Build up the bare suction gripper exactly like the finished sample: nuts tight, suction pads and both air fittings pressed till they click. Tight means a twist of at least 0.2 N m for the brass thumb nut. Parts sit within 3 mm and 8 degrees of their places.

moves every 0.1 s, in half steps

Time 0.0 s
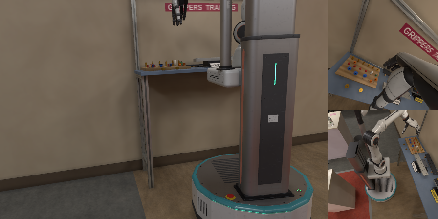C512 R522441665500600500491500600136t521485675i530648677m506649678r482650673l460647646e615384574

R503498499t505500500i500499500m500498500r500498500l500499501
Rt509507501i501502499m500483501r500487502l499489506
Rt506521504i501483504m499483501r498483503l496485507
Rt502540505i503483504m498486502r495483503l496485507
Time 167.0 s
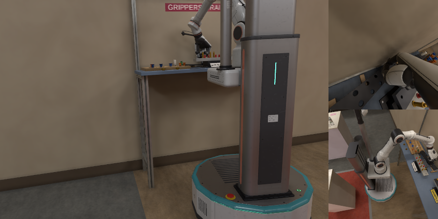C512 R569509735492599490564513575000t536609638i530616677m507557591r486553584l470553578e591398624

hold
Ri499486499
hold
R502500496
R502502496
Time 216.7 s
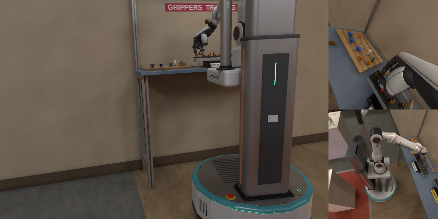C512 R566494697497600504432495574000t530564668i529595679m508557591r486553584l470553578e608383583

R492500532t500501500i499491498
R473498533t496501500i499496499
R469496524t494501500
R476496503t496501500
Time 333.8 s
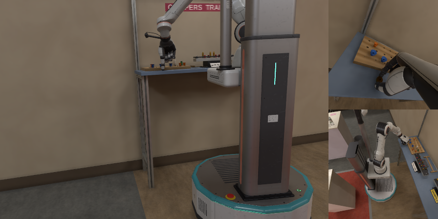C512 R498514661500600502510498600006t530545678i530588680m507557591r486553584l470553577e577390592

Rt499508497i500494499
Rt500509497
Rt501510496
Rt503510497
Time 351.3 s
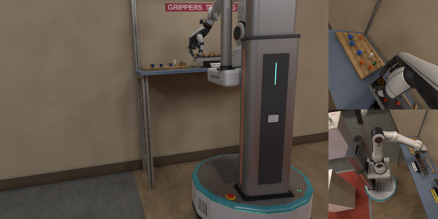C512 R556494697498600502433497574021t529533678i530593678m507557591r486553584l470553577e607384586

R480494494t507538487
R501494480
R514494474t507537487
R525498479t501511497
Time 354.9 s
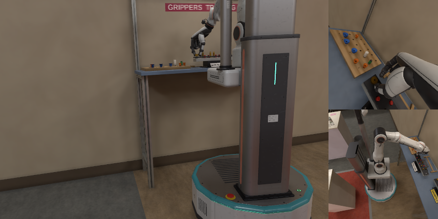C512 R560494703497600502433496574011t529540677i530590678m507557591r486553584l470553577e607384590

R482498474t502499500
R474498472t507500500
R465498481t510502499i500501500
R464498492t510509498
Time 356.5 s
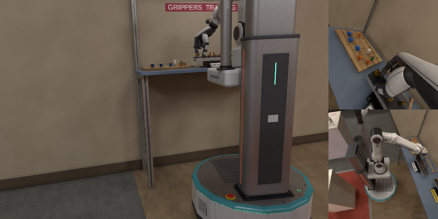C512 R566494698496600503433495574012t531539677i528588677m507557591r486553584l470553577e608384584

R486498526i501500500
R494500511t500501500i501507502
Ri501508502
Ri501505501
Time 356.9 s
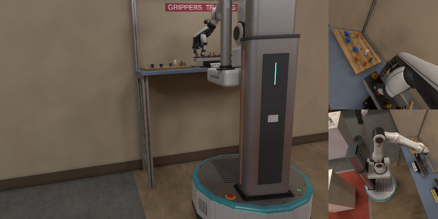C512 R564494701497600503433496574012t530540677i529591677m507557591r486553584l470553577e607384588

R500498500
R487498507i500501500
R475496514
R476498503
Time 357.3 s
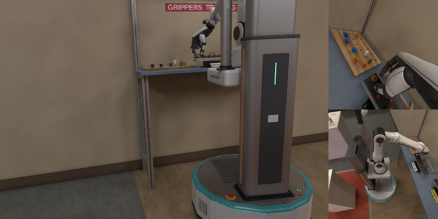C512 R561494703497600503433496574013t530540677i530593678m507557591r486553584l470553577e607384589

R482498486
R482498474t502501500
R474498472t506502500
R467498480t510506499
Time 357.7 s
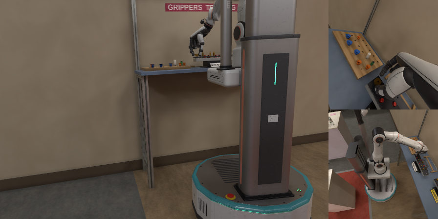C512 R558494699497600503433496574019t526535678i530593678m507557591r486553584l470553577e607384587

R464498490t510513498
R483500484t507519496
R511500467t502517495
R527500462t497502499
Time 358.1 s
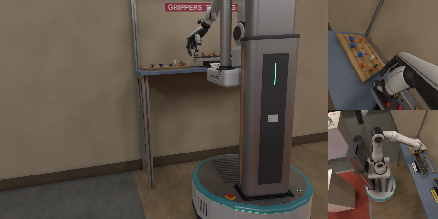C512 R554494695497600503433496574002t537551675i530593678m507557591r486553584l470553577e607384583

R532498474t495492502
R526500494t495488503
R521500511t497491502
R521500525i500500501
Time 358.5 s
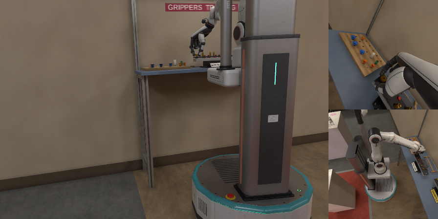C512 R559494693496600503433495574012t532542677i530594678m507557591r486553584l470553577e608383580

R529500527
R535500514i499495500
R537500506i498490498
R517500516i498487497
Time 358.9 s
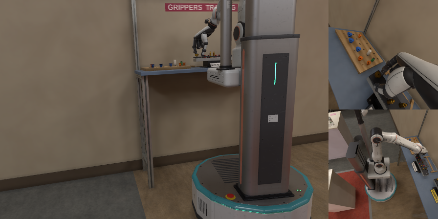C512 R565494697496600503433495574015t531540677i529596679m507557591r486553584l470553577e608383583

R493500530i499488497
R475498534i501499499
R467498528t496509499i501506501
R474498506t499502500i501508502
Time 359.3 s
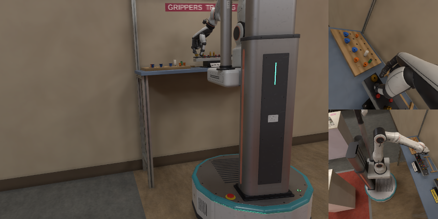C512 R561494703497600502433496574011t531540677i529587677m507557591r486553584l470553577e607384590

R482496486
R482496474t503499500
R474498472t507500500
R466498479t510503499i500501500
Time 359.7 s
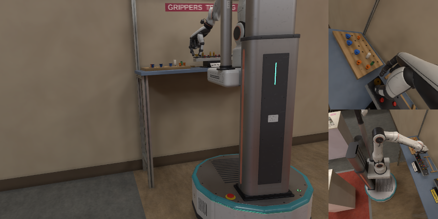C512 R558494699497600503433496574019t527535678i529592678m507557591r486553584l470553577e607384587

R464498490t510511497
R483500484t507516496
R511500467t501515496
R527500462t496502500
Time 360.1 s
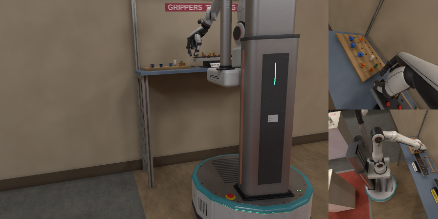C512 R554494695497600503433496574005t537549674i530593678m507557591r486553584l470553577e607384583

R532498474t494493502
R526500494t495490503
R520500513
R522500523t499497501
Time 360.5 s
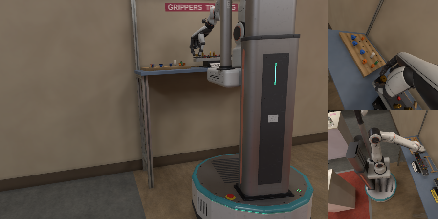C512 R559494693496600503433495574013t531542677i530595679m507557591r486553584l470553577e608383580

R528500524i500497499
R534500516i500493498
R536500508i500490497
R519500515i499487497
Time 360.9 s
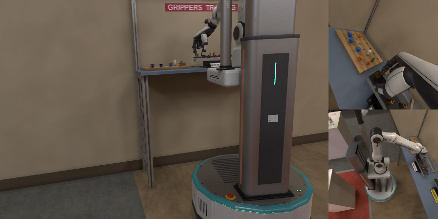C512 R565494697496600503433495574015t531540677i530595678m507557591r486553584l470553577e608383583

R493498530i499487497
R475498534i499496499
R469500529t497508499i500505502
R474498506t499502500i501509503
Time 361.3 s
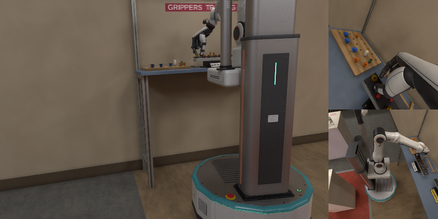C512 R562494703497600502433496574010t531540677i529585676m507557591r486553584l470553577e607384590

R481498485
R483498473t502500500
R474498472t507500499i500502500
R466498479t510503498
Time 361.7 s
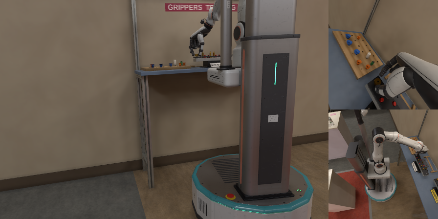C512 R558494699497600503433496574018t526535678i530593678m507557591r486553584l470553577e607384587

R463498489t510510497
R484498483t507516495
R510500469t502515496
R529500463t497503500
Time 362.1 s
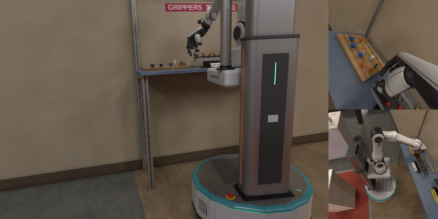C512 R554494695497600503433496574005t536549674i530594678m507557591r486553584l470553577e607384583

R533500472t495494503
R526500494t495490504
R520500513
R521500525
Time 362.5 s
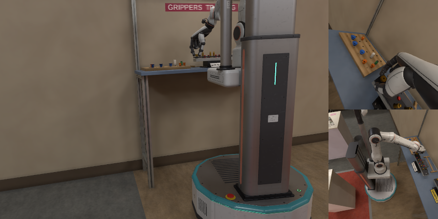C512 R559494693496600503433495574013t531542677i530595679m507557591r486553584l470553577e608383580

R528500524i499498499
R534500516t499499500i498493498
R537500506i498489497
R518500514i499486497
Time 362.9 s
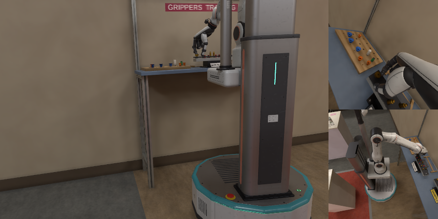C512 R565494697496600503433495574014t531540677i529594678m507557591r486553584l470553577e608383583

R493498530i500487497
R474496536i501500501
R468496530t497512498i501507502
R472496510t496528494i501510502
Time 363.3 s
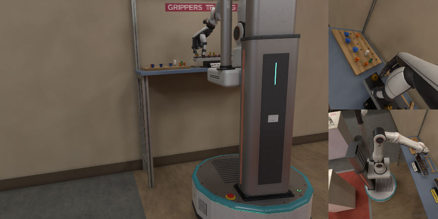C512 R562494702497600502433497574030t532521679i529587677m507557591r486553584l470553577e607384589

R477496492t495541491
R476496485
R471494487t498537492
R463494496t502533493
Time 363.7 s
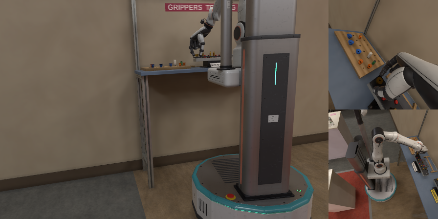C512 R558494697497600502433497574022t529531678i530593678m507557591r486553584l470553577e607384586

R462494503t505529493
R479496493t506528493
R502496479t505527493
R510496481t503525493
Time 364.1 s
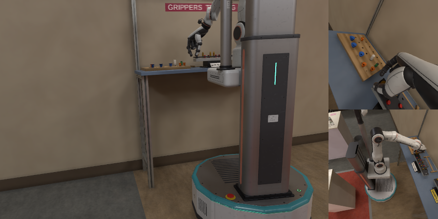C512 R554494694497600502433497574009t536544676i530593678m507557591r486553584l470553577e607384583

hold
Rt493506498
Rt490503499
Rt493523491
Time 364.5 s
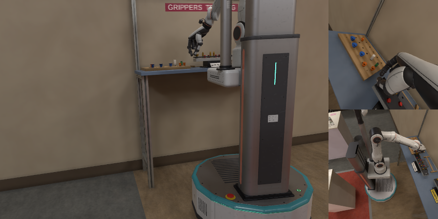C512 R555494694497600503433496574000t531563670i530593678m507557591r486553584l470553577e608383582

Rt498491505
Rt503465509
Rt503466510
Rt502473504
